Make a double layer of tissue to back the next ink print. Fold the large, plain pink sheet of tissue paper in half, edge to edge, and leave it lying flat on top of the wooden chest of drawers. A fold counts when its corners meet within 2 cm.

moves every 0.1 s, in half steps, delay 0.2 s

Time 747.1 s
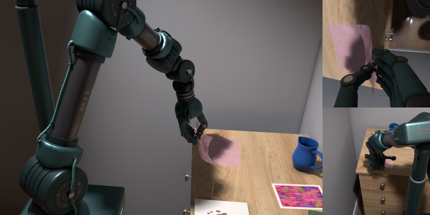C528 R530658491525597497404525510000t500490645i535500647m512503648r488503648l465499646

R513492500502500510500
R526484497503502520500
R544476497505502530500
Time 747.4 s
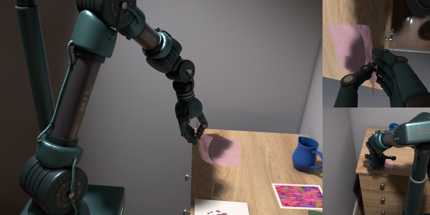C528 R530658491524597497404525510000t500490645i535500647m512503648r488503648l465499646

R552474496506500538500
R562478494505500543500
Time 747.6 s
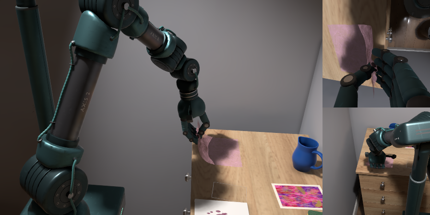C528 R533656491517599498402517511000t500490645i535500647m512503648r488503648l465499646

R567486492505500543500
R572498493504502539500
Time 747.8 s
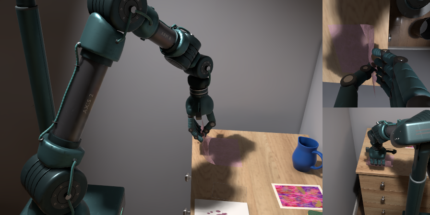C528 R538653491503600500401503511000t500490645i535500647m512503648r488503648l465499646

R571512491504502535500
R569526492504500528500
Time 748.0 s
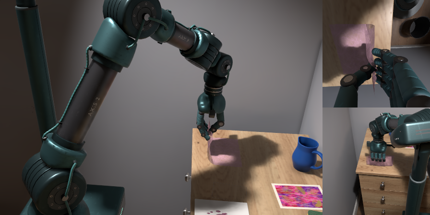C528 R545652490489599501401489511000t500490645i535500647m512503648r488503648l465499646

R563538492504500522500
R555548493504500516500
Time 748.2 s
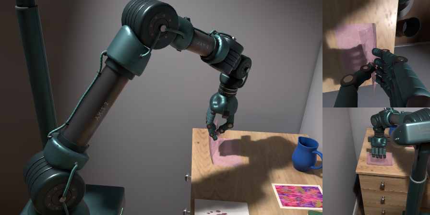C528 R551653489478598502403478512000t500490645i535500647m512503648r488503648l465499646

R547554494502502512500
R535548496
